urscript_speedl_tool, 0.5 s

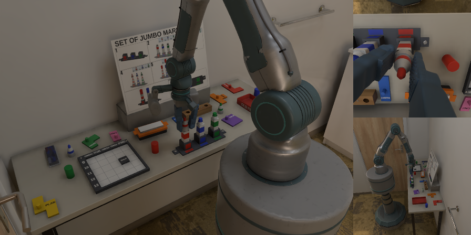R 4 678 918, 0 100 0, -97 0 -26, 27. Base. Camera 784, -1 57 82, 100 2 0

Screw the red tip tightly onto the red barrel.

speedl(in_tool([-0.023, -0.015, 0.001, 0.02, 0.00, 2.05]), a=5)
rq_move(196)
set_base([0.000, 0.000, 0.000])
